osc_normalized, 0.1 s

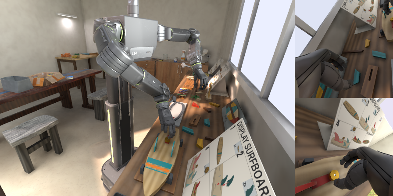R 442 -148 102, 1 0 -100, 85 -52 1, 36, tips 12 15 105, 20 63 105, 5 64 105, -8 34 55, -18 33 50. L 404 222 230, 0 0 -100, -91 41 0, 30, tips 12 -17 104, 17 -60 105, 3 -61 105, -11 -61 102, -23 -63 92. Base. Camera 737 -643 517, -61 69 -39, 75 66 2

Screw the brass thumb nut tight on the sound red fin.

[0.005, -0.069, 0.083, -0.008, -0.009, 0.106, 0.10, 0.000, 0.000, 0.000, 0.000, 0.000, 0.000, 0.000, 0.000, 0.000, 0.000, 0.000, 0.000, 0.000, 0.000, 0.000, 0.001, 0.003, -0.001, 0.000, 0.000, 0.000, 0.25, 0.000, 0.000, 0.000, 0.000, 0.000, 0.000, 0.000, 0.000, 0.000, 0.000, 0.000, 0.000, 0.000, 0.000, 0.000, 0.000, 0.000, 0.000]
